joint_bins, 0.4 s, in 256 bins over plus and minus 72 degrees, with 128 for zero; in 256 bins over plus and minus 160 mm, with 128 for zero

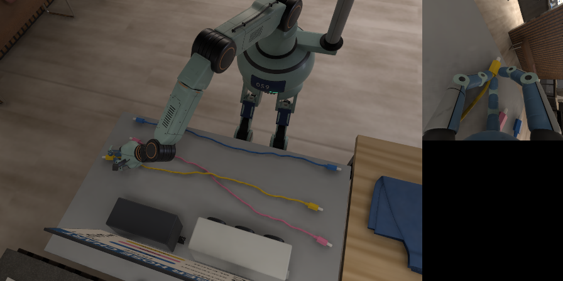R joints 23 64 63 105 -50 1, 571 -458 870, 1 -83 -56, -86 -29 42, 11, tips 0 -9 145, 18 10 147, -8 7 149. Torso joints 287. Base. Camera 966 104 1864, -48 -21 -85, -30 95 -7

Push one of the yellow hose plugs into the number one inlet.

129 121 135 125 132 127 0 128 128 128 128 128 128 128 128 128 128 128 128 128
